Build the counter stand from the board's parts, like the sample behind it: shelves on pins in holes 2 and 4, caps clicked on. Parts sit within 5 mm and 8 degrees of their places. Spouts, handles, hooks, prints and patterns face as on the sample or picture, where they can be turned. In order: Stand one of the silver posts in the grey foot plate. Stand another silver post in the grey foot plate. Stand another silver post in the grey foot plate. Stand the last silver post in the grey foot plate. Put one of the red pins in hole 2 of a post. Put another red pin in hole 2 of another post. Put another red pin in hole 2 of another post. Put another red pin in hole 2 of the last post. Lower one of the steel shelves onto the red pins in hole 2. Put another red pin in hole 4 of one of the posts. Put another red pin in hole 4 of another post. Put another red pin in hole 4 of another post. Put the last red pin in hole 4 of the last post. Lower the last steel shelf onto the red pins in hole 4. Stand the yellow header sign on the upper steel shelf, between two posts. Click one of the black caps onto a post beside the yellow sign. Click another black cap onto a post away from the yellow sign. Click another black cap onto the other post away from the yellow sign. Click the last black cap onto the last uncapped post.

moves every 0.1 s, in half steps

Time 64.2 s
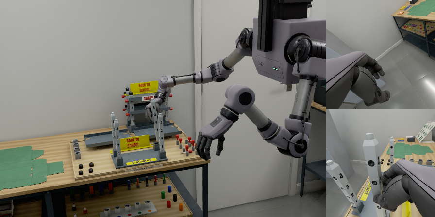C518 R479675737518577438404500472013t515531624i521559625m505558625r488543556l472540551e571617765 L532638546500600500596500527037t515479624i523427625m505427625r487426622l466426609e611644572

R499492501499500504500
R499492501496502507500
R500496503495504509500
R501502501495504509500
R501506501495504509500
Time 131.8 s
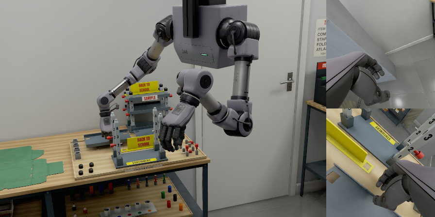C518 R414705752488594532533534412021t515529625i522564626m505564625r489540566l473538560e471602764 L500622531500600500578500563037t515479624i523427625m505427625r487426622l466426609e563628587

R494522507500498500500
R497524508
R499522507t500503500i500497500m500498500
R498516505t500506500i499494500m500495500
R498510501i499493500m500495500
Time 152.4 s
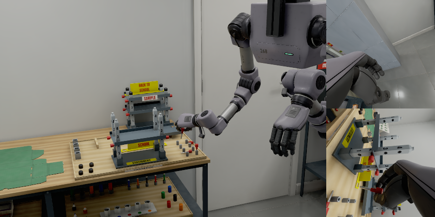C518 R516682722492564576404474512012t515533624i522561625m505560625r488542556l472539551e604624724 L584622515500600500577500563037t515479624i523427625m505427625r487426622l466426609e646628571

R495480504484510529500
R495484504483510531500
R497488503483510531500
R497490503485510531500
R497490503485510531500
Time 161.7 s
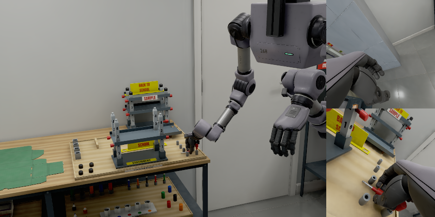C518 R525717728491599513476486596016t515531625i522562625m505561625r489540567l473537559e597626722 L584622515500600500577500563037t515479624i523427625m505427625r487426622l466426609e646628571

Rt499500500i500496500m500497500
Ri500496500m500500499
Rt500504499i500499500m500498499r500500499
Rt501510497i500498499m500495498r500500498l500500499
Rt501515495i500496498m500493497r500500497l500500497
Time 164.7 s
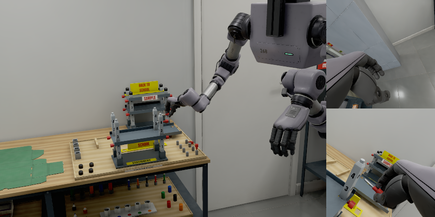C518 R498666741470590531463459583011t515534624i522559625m505559626r488543556l472540551e581605753 L584622515500600500577500563037t515479624i523427625m505427625r487426622l466426609e646628571

R496496502
hold
hold
hold
R499500498499498498500
R497500499500494496500
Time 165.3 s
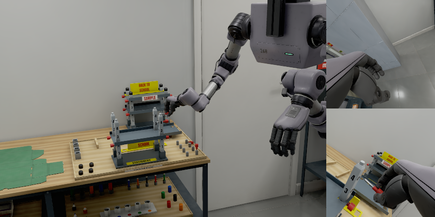C518 R497665741470590531462459583011t515534624i522559625m505559626r488543556l472540551e581604753 L584622515500600500577500563037t515479624i523427625m505427625r487426622l466426609e646628571

R497500497503492492500
R496498495505490491500
R493498494503488492500
R492500497503490492500
R492500497502494495500
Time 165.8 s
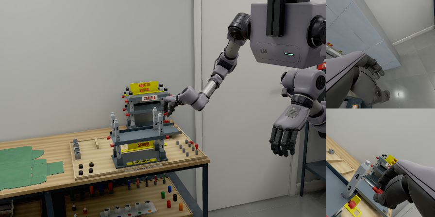C518 R496665740474591531452460578011t515534624i522559625m505559626r488543556l472540551e579603754 L584622516500600500577500563037t515479624i523427625m505427625r487426622l466426609e646628571

R489500494501498497500
R487500495
R488500497t500513496
R492500497
R493500499
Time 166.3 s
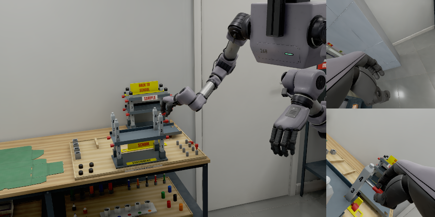C518 R493665739475591532451460577011t515534624i522559625m505559626r488543556l472540551e578604753 L584622515500600500577500563037t515479624i523427625m505427625r487426622l466426609e646628571

hold
hold
hold
R497500499
R495500498498498501500
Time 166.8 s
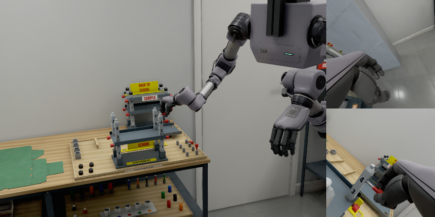C518 R492665739474591531451460577011t515534624i522559625m505559626r488543556l472540551e577604753 L584622515500600500577500563037t515479624i523427625m505427625r487426622l466426609e646628571

R487500495
R482500495501500502500
R480500494
R482500495
R488500497
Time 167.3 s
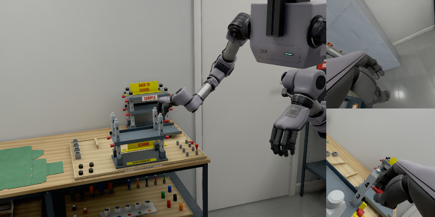C518 R488665737473591531451459577011t515534624i522559625m505559626r488543556l472540551e575606751 L584622515500600500577500563037t515479624i523427625m505427625r487426622l466426609e646628571

R492500497t501509497i500495498m500493497
R495500498t500503499i500498499m500498499
Rt500499500i500501500m500501500
R499500498
Ri500501500m500501500
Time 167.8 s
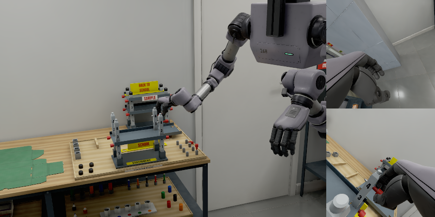C518 R487665737473591531451459577014t515532624i522560625m505561626r488543556l472540551e574607750 L584622515500600500577500563037t515479624i523427625m505427625r487426622l466426609e646628571

Rt500499500i500501500m500501500
R498500501t500497500i500504500m500503500
Rt500494500i501507500m500506500r500499503l500499502
Rt500496500i501508500r500498506l501498505
Rr500497507l501498506
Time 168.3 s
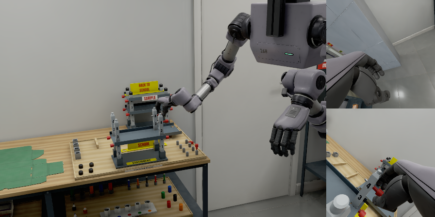C518 R487665737473591531451459577026t515527624i522568625m505567626r488541560l473538554e574607750 L584622515500600500577500563037t515479624i523427625m505427625r487426622l466426609e646628571

Ri500504500r500499506l500499505
Ri500499500r500500504l500500503
R502498499t500497500i500500501m500502499r500500503l500500502
R503492497
R504484494t500498500
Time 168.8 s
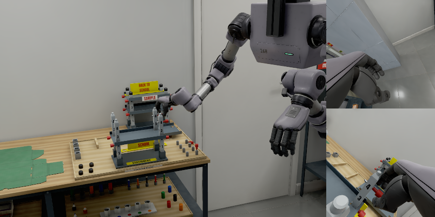C518 R487664736473591531451459577030t515525624i522570626m505569625r489540566l473538559e574607750 L584622515500600500577500563037t515479624i523427625m505427625r487426622l466426609e646628571

R508474492i500500499
R514468487501498497500
R520466485504498494500
R527476482508496488500
R532490479512492484500
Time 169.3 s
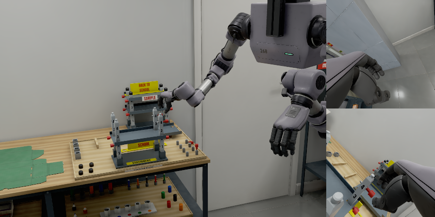C518 R493657732478591534446459574030t515524624i523570625m505569625r489540566l473538559e574604753 L584622516500600500577500563037t515479624i523427625m505427625r487426622l466426609e646628571

R539504479514490478500
R539518480517490475500
R540528482519488474500
R539534480518486472500
R539538480518486472500
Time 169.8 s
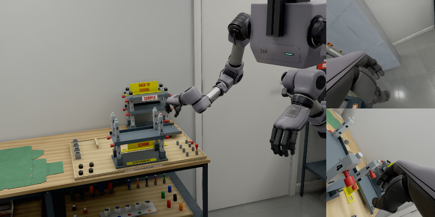C518 R504663728496588548429463560030t515524624i523570625m505569625r489540566l473538559e585615742 L584622515500600500577500563037t515479624i523427625m505427625r487426622l466426609e646628571

R540544478519488474500
R543552474519488474500
R543558474518486472500
R541560475518486472500
R543566472519486474500
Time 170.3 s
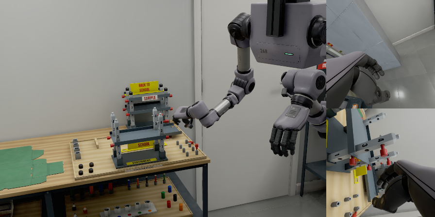C518 R516677721510576564414474544030t515524624i523570625m505569625r489540566l473538559e597624725 L584622516500600500577500563037t515479624i523427625m505427625r487426622l466426609e646628571

R542568471517486475500
R541568473519486474500
R540568478519486474500
R538568481518488472500
R534562487517488475500
